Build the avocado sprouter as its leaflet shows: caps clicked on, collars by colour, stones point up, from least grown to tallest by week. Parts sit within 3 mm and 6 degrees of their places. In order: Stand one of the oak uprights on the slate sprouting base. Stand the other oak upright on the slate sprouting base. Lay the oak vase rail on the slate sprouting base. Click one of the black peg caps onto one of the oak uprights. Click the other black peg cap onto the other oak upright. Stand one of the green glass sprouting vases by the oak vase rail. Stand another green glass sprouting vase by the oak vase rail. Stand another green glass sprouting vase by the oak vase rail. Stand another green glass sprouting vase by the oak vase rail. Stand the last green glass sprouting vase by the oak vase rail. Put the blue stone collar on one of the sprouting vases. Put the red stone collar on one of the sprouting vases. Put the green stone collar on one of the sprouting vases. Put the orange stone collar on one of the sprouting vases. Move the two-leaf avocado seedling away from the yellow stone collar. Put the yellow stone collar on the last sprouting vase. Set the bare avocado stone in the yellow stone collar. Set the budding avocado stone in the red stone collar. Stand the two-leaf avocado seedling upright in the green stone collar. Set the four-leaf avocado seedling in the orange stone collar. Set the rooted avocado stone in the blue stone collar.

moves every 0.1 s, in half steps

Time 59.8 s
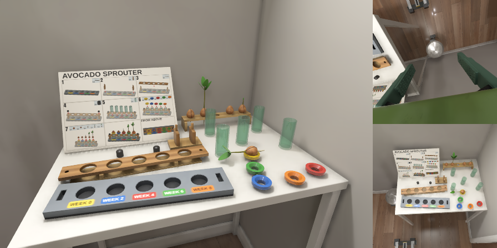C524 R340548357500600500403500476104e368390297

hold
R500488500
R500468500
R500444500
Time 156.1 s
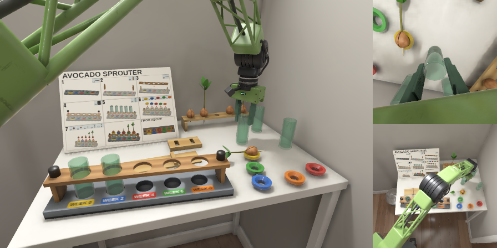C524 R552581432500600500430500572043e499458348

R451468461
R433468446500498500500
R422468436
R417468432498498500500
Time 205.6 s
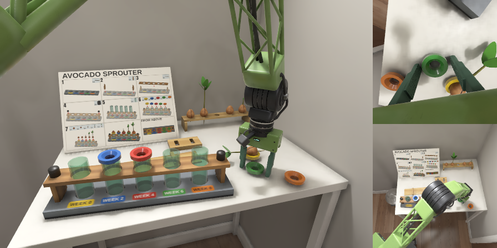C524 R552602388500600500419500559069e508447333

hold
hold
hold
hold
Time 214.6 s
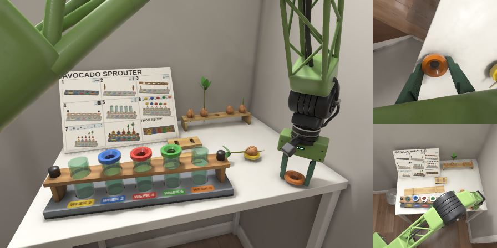C524 R577602376500600500419500559053e522451323

hold
hold
hold
R496480499
R488456498
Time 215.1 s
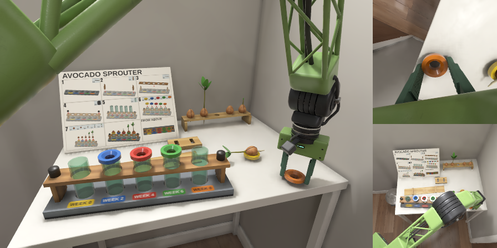C524 R576601376500600500419500559053e522450323

R462436497500498500500
R436432497
R416434496500496500500
R406442493
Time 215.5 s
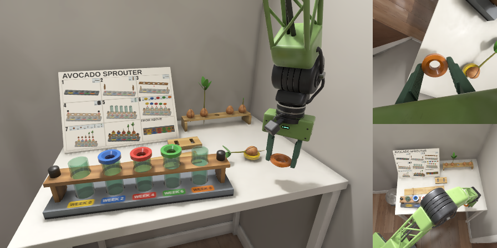C524 R561585375501600501418500557053e511437319

R400448494498496502500
R398450493498496502500
R398452493500496502500
R398452493500496500500
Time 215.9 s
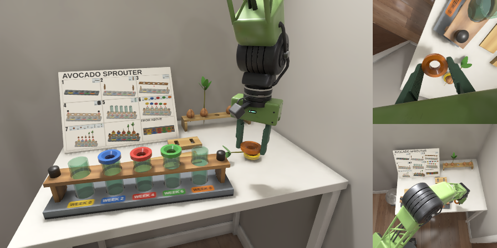C524 R539574374501600500416500555053e495424316

R398452493500496500500
R396454493500496502500
R396466493
R402482494500498502500
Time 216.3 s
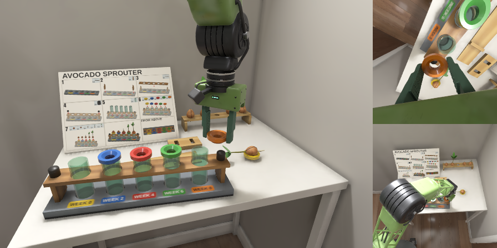C524 R517566372501600500415500553053e479413312

R428508498
R458528498
R482526499
hold
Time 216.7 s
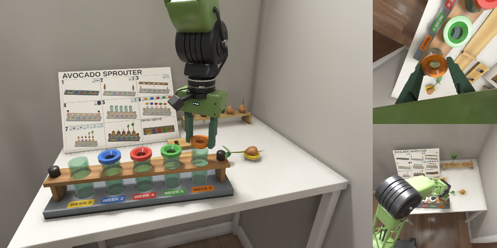C524 R508570372500600500415500552053e474412314

hold
hold
hold
R500500500
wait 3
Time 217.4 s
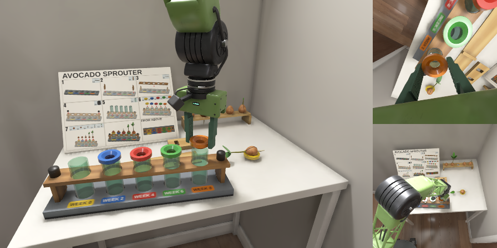C524 R508570372500600500415500552053e474412314

R500510500500500498500
R500518500
R500518500
R500514500
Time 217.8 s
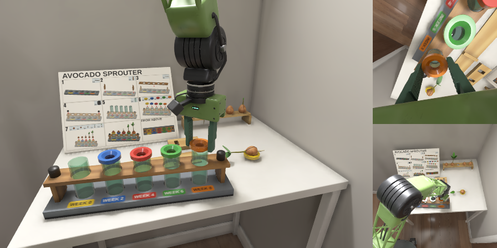C524 R508573372501600500415500552053e475414316

R500512500
R500512500
R500506500
hold
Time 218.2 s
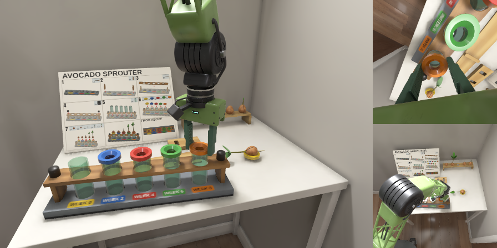C524 R508575372501600500415500552053e476415317

hold
R500502500500500500513
hold
hold
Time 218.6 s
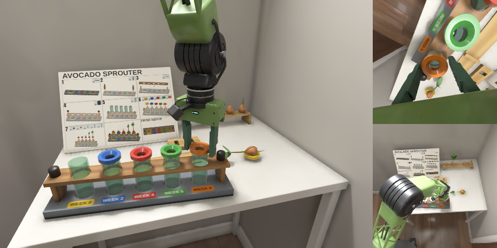C524 R508575372501600500415500552066e476415317

hold
hold
hold
R500484500
R504468503
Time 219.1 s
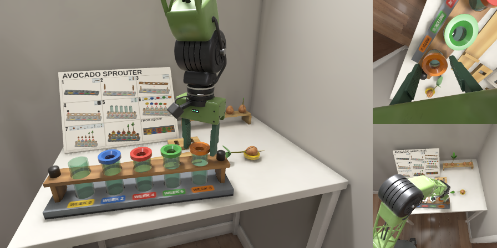C524 R508573372501600500415500552066e475414316

R518460513500506500500
R536468527498512502496
R555492542496524501500
R567516552495534503489
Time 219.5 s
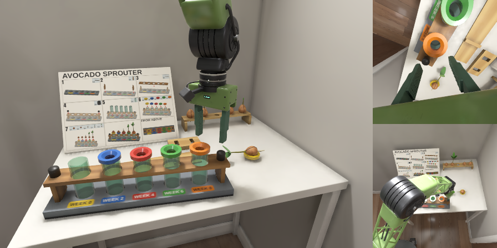C524 R517568379500600498423501563060e477415316

R573532557495538505500
R573536555495540505491
R569536556497540506500
R569538556497540506500
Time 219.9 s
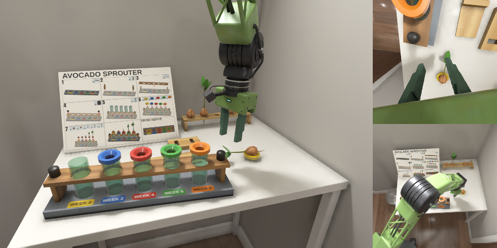C524 R533576391494600496445500583046e490428326

R571540555497540506500
R569540554497538504500
R565536552499532504500
R560532549499524504500
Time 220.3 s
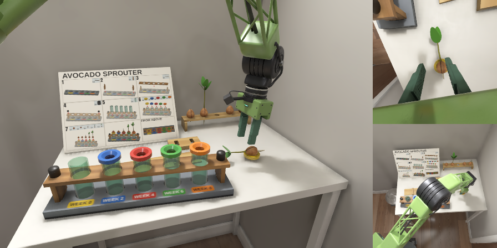C524 R548584403489599496468500595046e502444334

R547526537500512502500
R531518527
R516506512
hold
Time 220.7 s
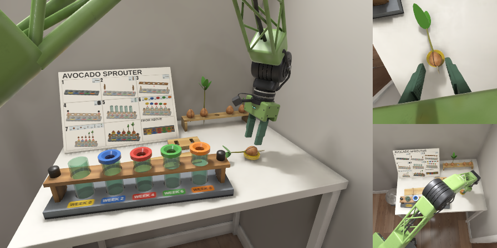C524 R554587407488599496471500596046e507452338

R500502500
hold
hold
hold
hold
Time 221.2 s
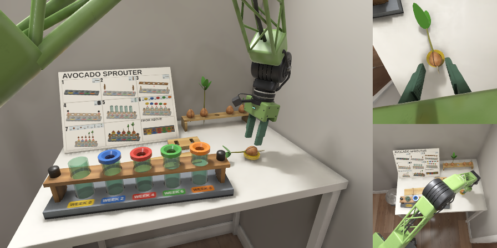C524 R554587407488599496471500596046e507452338

R498516500500500500497
R496532497500502498500
R496546499
R496546499
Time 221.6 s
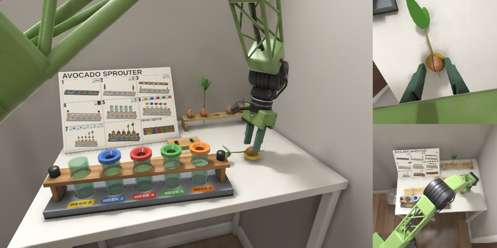C524 R553594407489599496472500596043e508455340

R496536499
R496522497
R498510500
hold
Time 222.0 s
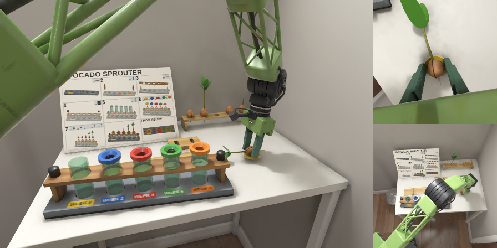C524 R552599407489599496472500596043e508457341

hold
R500502500500500500490
R500502500500500500490
R500500500500500500484
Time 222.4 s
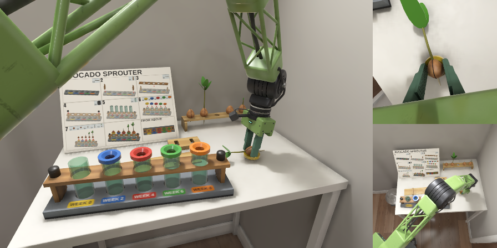C524 R552599407489599497472500596035e509458341

hold
hold
hold
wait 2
R500480500
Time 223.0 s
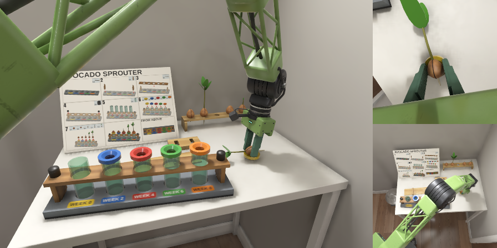C524 R552598407489599496472500596034e508457341

R503462496
R517462478502500500500
R536480459
R553496443502500500500
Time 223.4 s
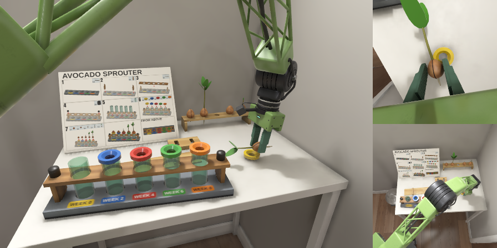C524 R558592401489599498472499596034e510453336

R555508439502500498500
R548516446
R536518461
R521522479
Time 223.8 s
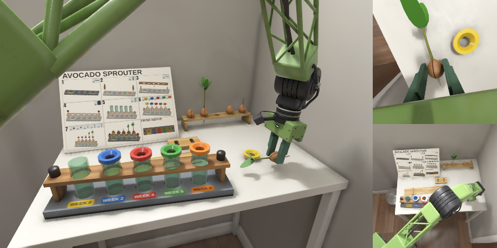C524 R567595391490599499472499596034e517452330

R507528493
R500524500
R500516500
R500508500
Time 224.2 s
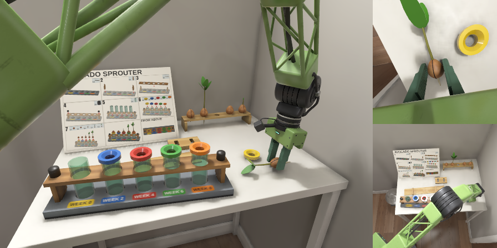C524 R567600390490599498472499596034e519455331

R500506500
hold
hold
hold
R500500500502500500520
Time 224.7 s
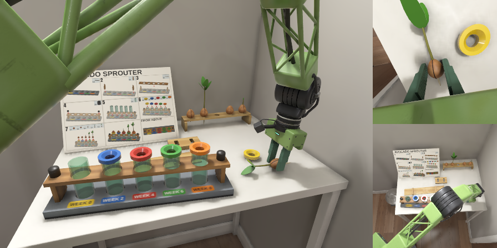C524 R567601390490599498472499596034e519456331

hold
hold
hold
hold
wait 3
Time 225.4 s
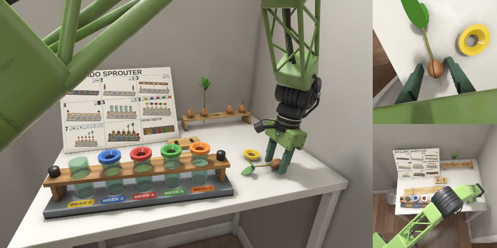C524 R567601390490599499472498596054e519455331

R500486500
R500474500
R502462500
R499460504500502500509
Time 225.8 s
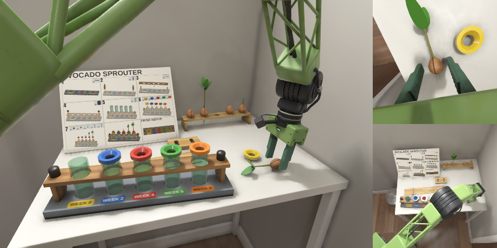C524 R568596390490599499472498596054e518453329

R484460524499502494500
R467464548499502490516
R452486564502504488500
R451508564502504486500
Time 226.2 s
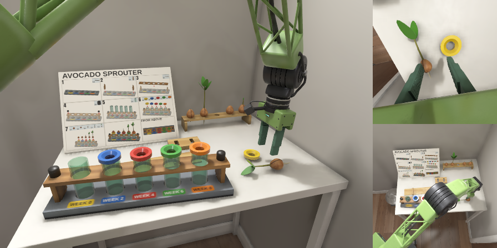C524 R561589399496600500474499597056e510449333

R458518553
R470512538
R487506518
hold
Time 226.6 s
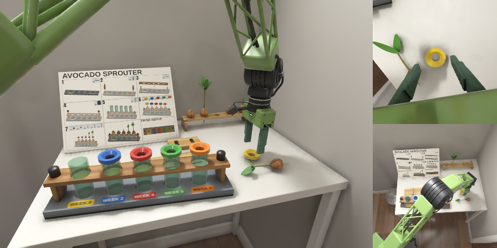C524 R555592408500600500475500597070e505451338

hold
R500500500
hold
hold
hold
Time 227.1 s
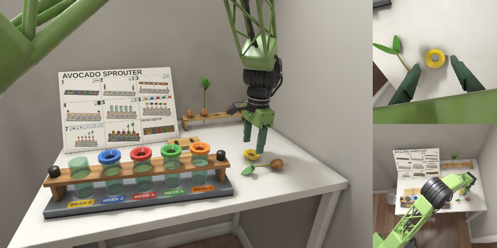C524 R555592408500600500475500597070e504451339

R500514500
R500528500
R502538502
R500538500
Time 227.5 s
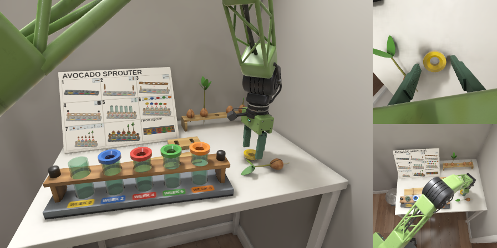C524 R555597408500600500475500597070e506454340

R500532500
R500520500
R500510500
hold
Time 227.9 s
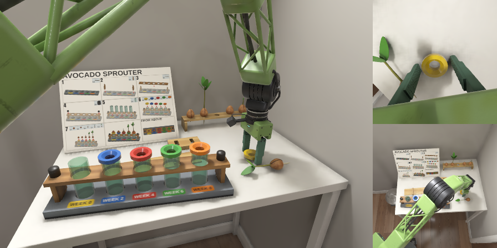C524 R555602408500600500475500597070e507457342

hold
R500500500500502498471
hold
R500500500500500500500
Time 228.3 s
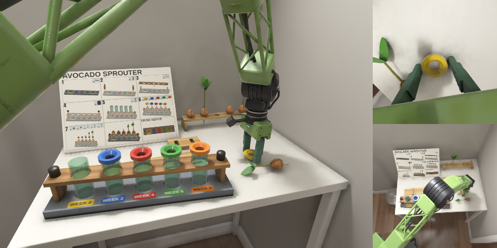C524 R555602408500600500476500597056e507456342

hold
hold
hold
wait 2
R500488500
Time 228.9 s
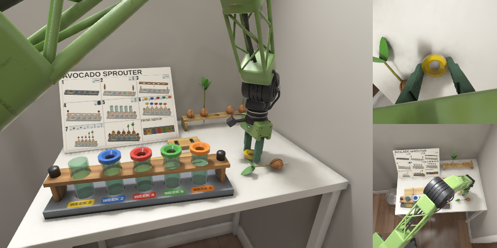C524 R555602408500600500476500597053e507457342

R500474500
R498464500
R500464500
R500476500
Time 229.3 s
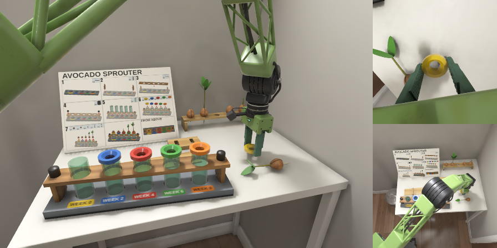C524 R555595408500600500476500597053e505453340

hold
hold
hold
hold
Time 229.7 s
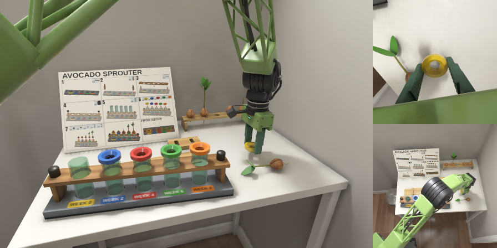C524 R555594408500600500476500597053e505452339

B502502505
B509508518
B516514532
B517517536
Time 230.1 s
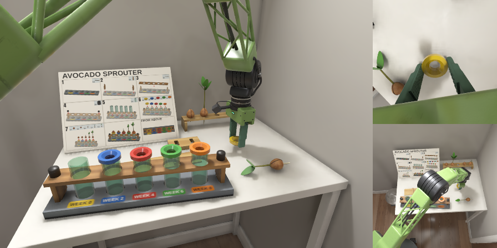C524 R544594419500600500471500596053e498452348

B512511525
hold
hold
hold
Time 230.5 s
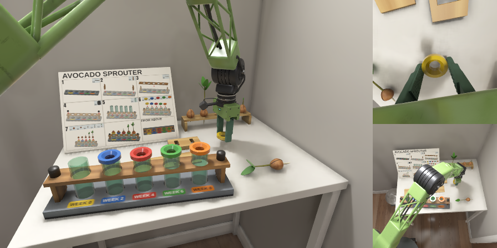C524 R534594428500600500467500594053e491452356

hold
hold
hold
R495474495
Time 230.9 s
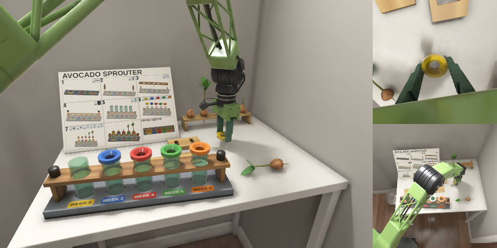C524 R534594428500600500467500594053e491452356

R485450490
R462434472
R439440459
R423450447
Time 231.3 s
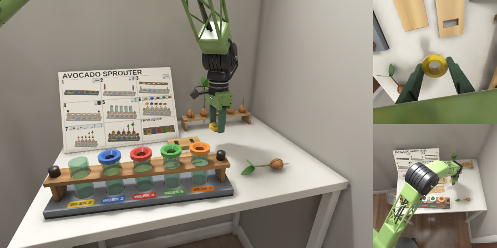C524 R524581422501600501467500594053e484440349

R416462439
R412474439
R410478439
R408480436
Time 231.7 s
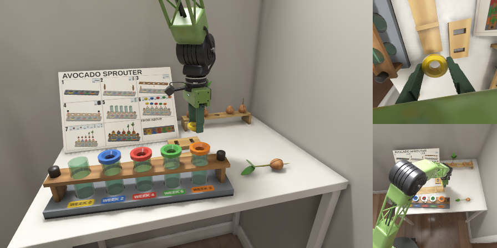C524 R505575408501600501467500594053e472426341

R410480437
R410478437
R410480439
R410480437
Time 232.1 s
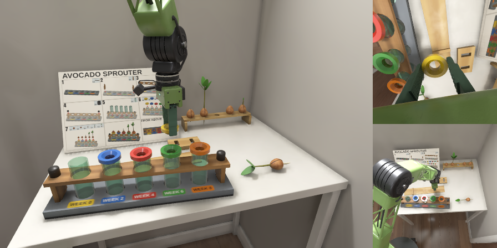C524 R485571395501600501467500594053e460415333

R410480437
R410478439500502502500
R410478439
R412480439
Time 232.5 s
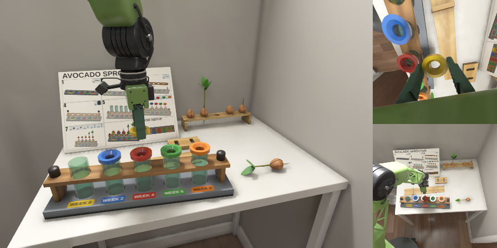C524 R468567383500600501468499595053e448406324

R410480439498500500500
R410480437
R410484437
R412496439
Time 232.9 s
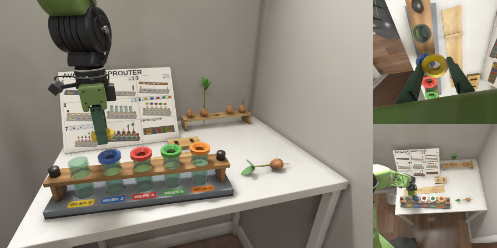C524 R445563368501600500468500595053e436399314

R417512444
R443530462
R469538479
R487528492
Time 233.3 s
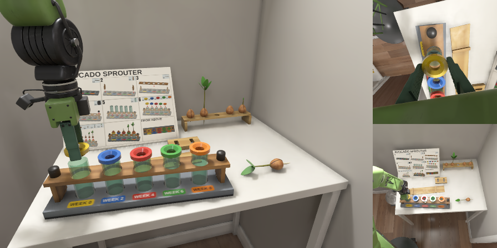C524 R435569360501600500468500595053e429399315

hold
R500500500
hold
hold
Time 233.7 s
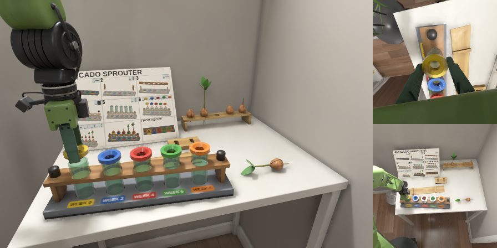C524 R434570360500600500468500595053e429400317

hold
hold
R500510498
R498518498
R498518500
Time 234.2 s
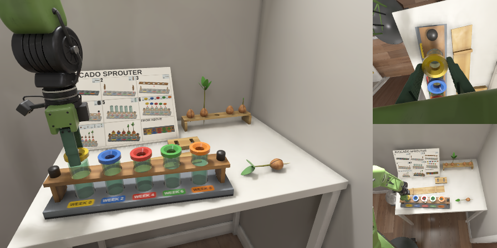C524 R434572360500600500468500595053e429401319

R498514500
R500514500
R500514500
hold
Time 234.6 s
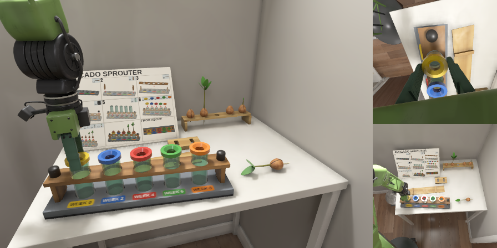C524 R434575360500600500468500595053e429403322

hold
hold
hold
R500502500500500500513
hold
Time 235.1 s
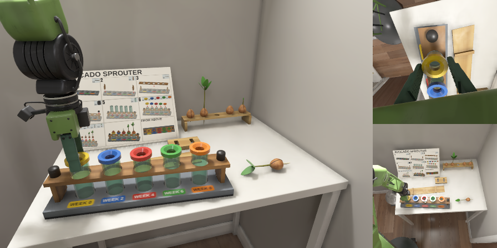C524 R434575360500600500468500595056e429403322

hold
hold
hold
hold
R500482500
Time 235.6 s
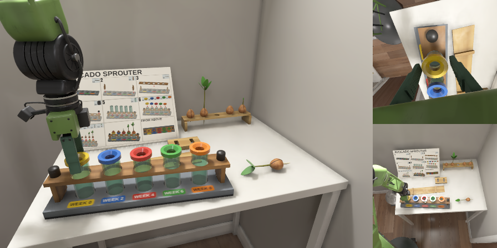C524 R434575360500600500468500595066e429403322

R502462500
R506438503
R512426514500502500500
R528420532500504500500
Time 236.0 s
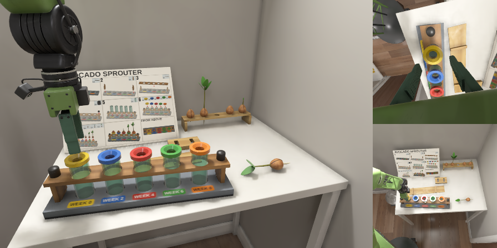C524 R435563361500600500468500595066e428396310

R546426549500504500500
R561448565500506500500
R568468572500508500500
R574486579500508500500
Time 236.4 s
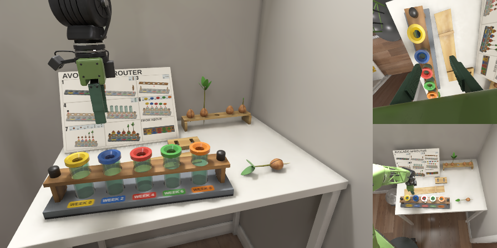C524 R448551374500600500472500596066e433395307

R576492579500506500497
R575496581500506500500
R575496581500508498500
R574496579500508498500
